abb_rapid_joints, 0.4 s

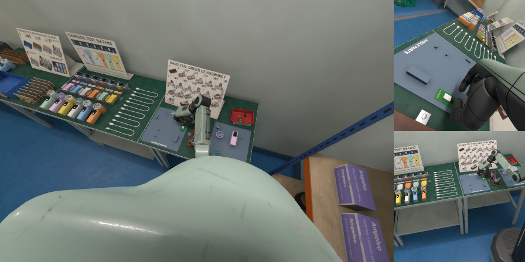R joints -17 21 81 35 -89 -68, 565 276 841, -1 -1 -100, 3 100 -1, 8, tips 22 37 129, 24 76 131, 8 52 89, -13 48 79. Torso joints 686. Base. Head 19 60. Camera 93 22 1649, 47 16 -87, 32 -95 0
MoveAbsJ [-17.0,21.4,80.8,34.5,-89.2,-67.6], vmax, fine, tool0;
g_MoveTo 8.1;
Set_thumb [22.4,36.7,128.6];
Set_index [23.8,75.5,130.8];
Set_middle [8.2,52.3,89.3];
Set_ring [-13.3,48.4,79.3];
Set_torso [686.0];
Set_base [0.0,0.0,0.0];
Set_head [18.7,60.0];

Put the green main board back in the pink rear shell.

MoveAbsJ [-17.1,20.6,80.6,34.6,-88.0,-68.3], vmax, fine, tool0;
g_MoveTo 7.2;
Set_thumb [22.4,37.7,128.6];
Set_index [23.8,74.9,131.0];
Set_middle [8.2,52.4,89.4];
Set_ring [-13.3,48.3,78.6];
Set_head [18.6,60.0];
